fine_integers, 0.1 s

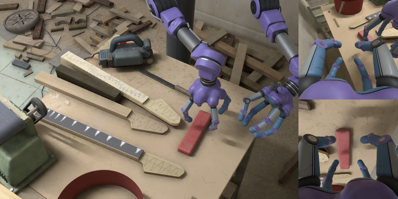R 758 -23 80, 3 3 -100, 98 18 4, 108, tips 0 -64 179, 63 0 178, 0 64 179, -64 0 179. L 864 115 126, 36 -77 -52, -48 -63 60, 66, tips 0 43 179, 42 0 179, 0 -43 179, -43 0 179. Camera 1640 -306 1185, -67 5 -74, 10 99 -2
75798,-2316,8013,20052,24085,706,10816,0,-6406,17860,6313,29,17843,-2,6370,17903,-6373,-43,17871,86414,11547,12612,21698,-3798,7125,6593,0,4256,17885,4232,41,17895,-16,-4297,17886,-4298,34,17875

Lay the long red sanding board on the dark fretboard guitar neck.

76614,-4131,6814,19949,23948,850,10815,0,-6465,17929,6293,44,17850,-2,6379,17896,-6339,-45,17866,86414,11557,12620,21697,-3800,7127,6637,0,4266,17884,4267,32,17906,-36,-4271,17890,-4287,25,17881
